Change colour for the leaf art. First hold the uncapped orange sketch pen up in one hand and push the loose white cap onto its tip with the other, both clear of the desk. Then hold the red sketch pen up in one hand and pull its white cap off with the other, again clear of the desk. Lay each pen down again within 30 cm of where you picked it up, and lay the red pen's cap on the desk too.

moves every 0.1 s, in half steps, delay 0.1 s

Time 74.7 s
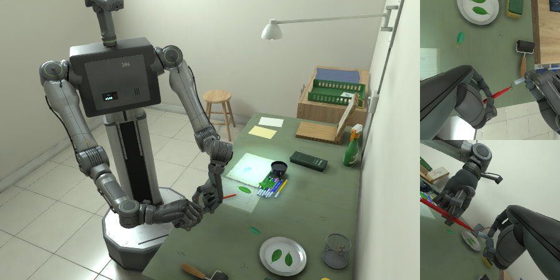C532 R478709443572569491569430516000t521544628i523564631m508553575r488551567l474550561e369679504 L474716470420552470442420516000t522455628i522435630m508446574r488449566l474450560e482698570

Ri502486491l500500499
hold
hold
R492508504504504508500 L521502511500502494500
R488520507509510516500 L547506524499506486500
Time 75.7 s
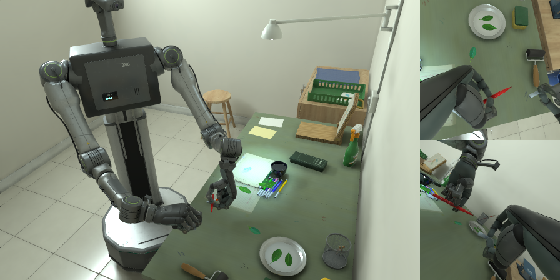C532 R475718445558581491581442501000t521544628i523564631m508554574r488551566l473550560e368684510 L491719478427564475432430521000t522455628i522435630m508446574r488449566l474450560e491697576

R477552511520524533500 L609516555499514470500
R479550511520522533500 L611516553498514468500
R479552511520522533500 L609518555500512468500
R479556511518522531500 L609518555498512468500
R480560507513520527500 L609516555499512470500
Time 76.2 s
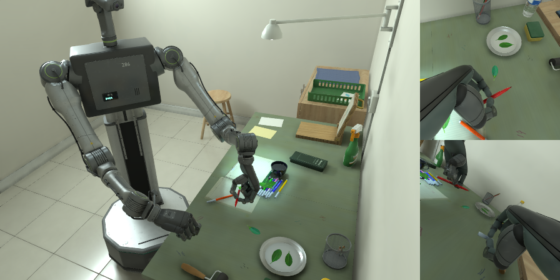C532 R469731447535594497591465478000t521544628i523564631m508554574r488551566l473550560e370687515 L516725490442579481420448529000t522455628i522435630m508446574r488449566l474450560e503694588

R484564507509514520500 L611518555499512470500
R490562504507508512500 L611516555498512468500
R494550504502504506500 L609518555498512468500
R496536502 L607518555498512468500
R496520502 L607518555498512468500
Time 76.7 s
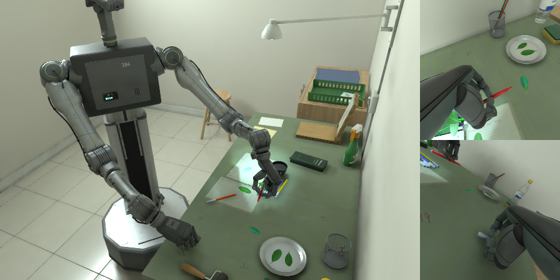C532 R466745448521598502592480466000t521544628i523564631m508554574r488551566l473550560e373685515 L543730502460590485413468538000t522455628i522435630m508446574r488449566l474450560e513690601

R496506502500500500500t502512494i503486490l501500500 L609518555498512468500
L609518555498512468500
L607520555499512470500
L597526549499512472500
L584534544497510476500
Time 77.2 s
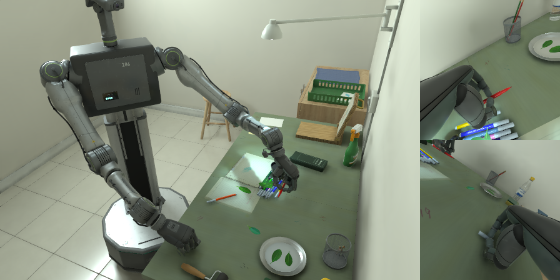C532 R466747448521598502592481466000t521543629i522563630m508554574r488551566l474550560e373684514 L568735514480597488413488547000t522455628i522435630m508446574r488449566l474450560e519686612

Rt501514493i503488492 L560544531497506480500
Ri502488493 L537552522
L515548511500502492500
L504538504
Rt501512494i500490494 L498520500
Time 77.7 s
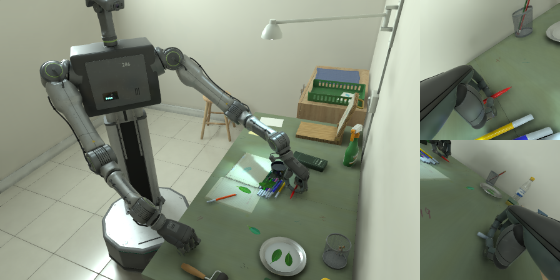C532 R466747448521598502592481466000t522544629i524562629m508554574r488551566l474550560e373684514 L582745520491599488415499552000t522455628i522435630m508446574r488449566l474450560e520686615

Rt501509495i499493496m500499502r500500501l501500501
Rt501507496i498495497m500499503r500499502l501499502
Ri498498499m500499504r500499503l501499503
Rt502505497i499500501m500499504r500499503l501499503
Rt501505497i500499501 Lt501481487i503516490
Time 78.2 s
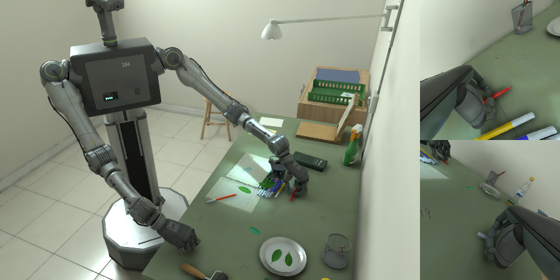C532 R466747449521598502592481466000t521544629i523560627m508553577r488550569l475549562e373684514 L582748520493599488415500552000t522455628i522435630m508446574r488449566l474450560e519687614

Rt500502498i499503501m499500503r500499502l500500502 Lt500493496i501506497
Rt500497499i499509502r500498504l501499505 Lt500501500i499500500
Rt500493500i498513502m500500503r500497505l500499504 L498496502i499499500
Rt500493500i498512501m500500503r500498504l500500503 Lt500501500
Ri499507500r500500503l500500502 L498496502t500501500i500499500
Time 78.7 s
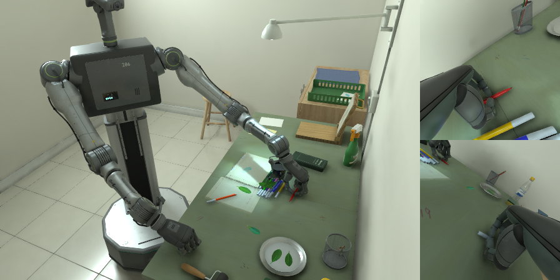C532 R466748448521598502592481466002t521541628i522569629m507552582r488547575l475547568e373684514 L582748520492599488415500552000t521456628i522434630m508446574r488449566l474450560e518688614

Rt500497500i500502500m500500503 Lt500503500i500497500
Rt500497501r500501502l500499501 Lt500506500i499493500m500501504r500502503l501502502
Rm500500503l500499501 Lt500506500i499492500m500501507r501503504l500501504
Lm500500507r500502507l501502507
Rm500500502 Lm500500507r500501505
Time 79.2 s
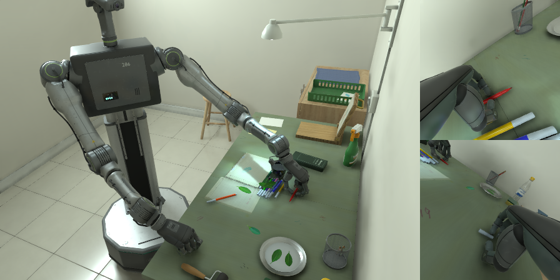C532 R466747448521598502592481466009t521537628i521575629m508552587r488547578l474547570e373684514 L582748520493599488415500552007t521462628i521427630m508447578r488451569l474451563e519687615

Lt499501500i500500499m500501506l500500503
R496496502 L498494500m500501505r500500502l500500502
R498482502t500499501 L498478500m500500502r500500502l500500502
R498462502t500496501i499502500 L496458502t500501500i500498500m500500502r500500502
R504438498t500494500i499506500 L490434506t500505500i499495500r500500503
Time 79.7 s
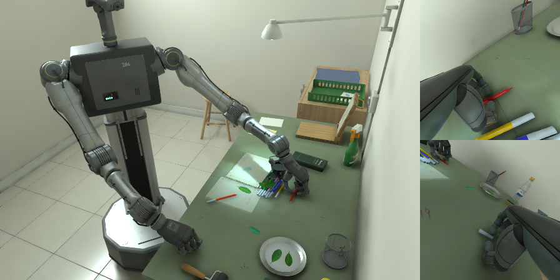C532 R466747448521598502592481466010t521536628i521575629m508552588r488548578l474546571e373685514 L582747520492599488415500552010t520464628i521425630m508448587r488452576l474452569e519687615

R510422494t499492500i499509500 L483416513t499509502i499492500l501501501
R517420487t499491500i499510500 L473408519t499510502i499490500
R521428483t498492501i498508501 L463410526t499509501i499491501
R521442481 L461418528t499506500l500500501
R519454483 L463426526500500502500
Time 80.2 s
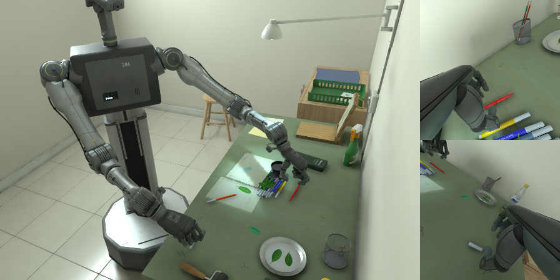C532 R469732446521598502592481466028t519524629i519588630m508552589r488548578l474546571e375682513 L578730523493599487415501552027t520475630i520413630m508448589r488452578l475453570e523683623

R511470489i500501501 L469440524
L475452517
L485470513
hold
hold
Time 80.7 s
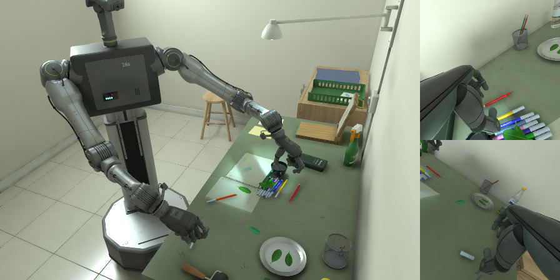C532 R472726444521598502592481466031t519522629i519590631m508552589r488548578l474546571e377677509 L573718528493599487415500552031t519478630i519411631m508448589r488452579l474453571e527677630

hold
L498496500
hold
hold
hold
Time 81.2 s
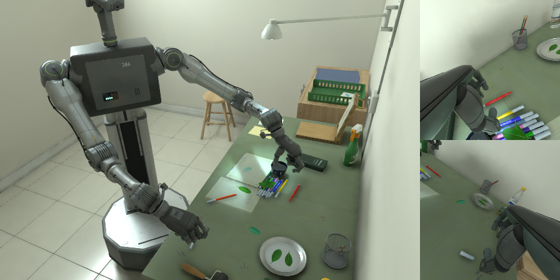C532 R472727444521598502592481466031t519522629i519590631m508552589r488548578l474546571e377677509 L572718528492599487415500552031t519478630i519411631m508448589r488452579l474453571e527677630

hold
hold
hold
hold
hold
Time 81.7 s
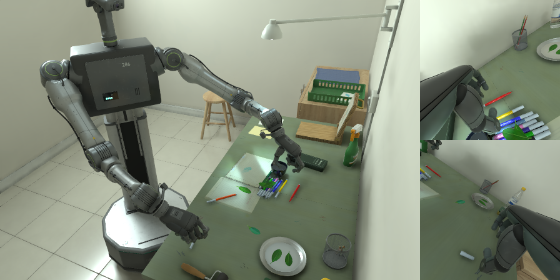C532 R472727444521598502592481466031t519522629i519590631m508552589r488548578l474546571e377677509 L572718528492599487415500552031t519478630i519411631m508448589r488452579l474453571e527677630

done
